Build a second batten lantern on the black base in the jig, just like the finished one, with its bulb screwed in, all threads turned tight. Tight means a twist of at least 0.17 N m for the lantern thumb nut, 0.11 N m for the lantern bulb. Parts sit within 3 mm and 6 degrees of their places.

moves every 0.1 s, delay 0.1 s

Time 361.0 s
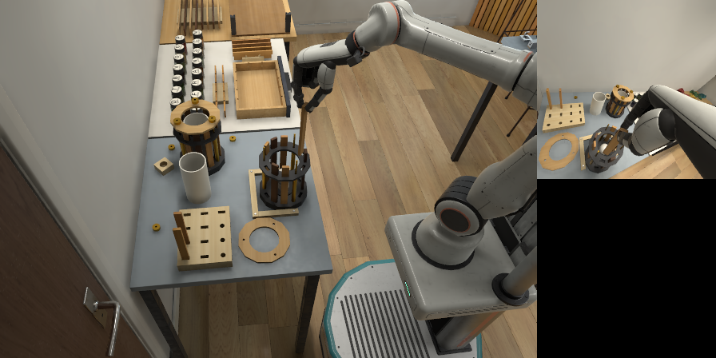C551 R523682457485598487417495556000t521553676i523578678m509563589r486560580l469559572e638626381

R503523501
R501516500
R500511500
R500507500
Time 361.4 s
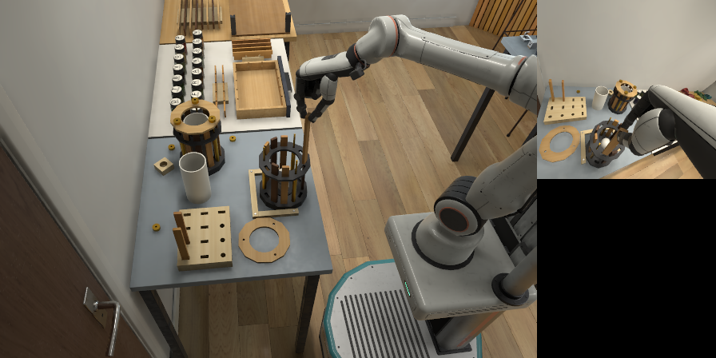C551 R525691458487598486416496554000t521553676i523578678m509563589r486560580l469559572e638626380

hold
hold
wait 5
R499500499
hold
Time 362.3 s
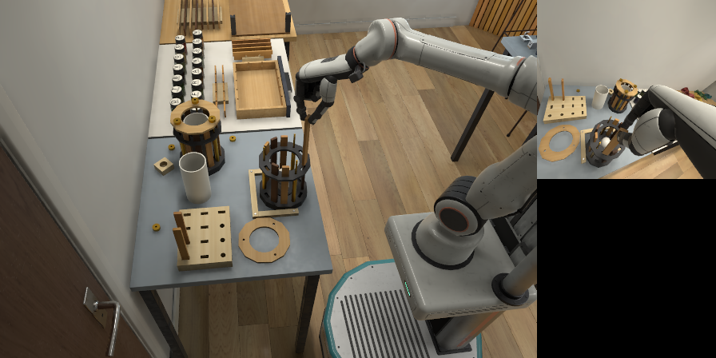C551 R525693458487598486416496554000t521553676i523578678m509563589r486560580l469559572e638626380

hold
R500501500
R499504500500499500500
R498508499
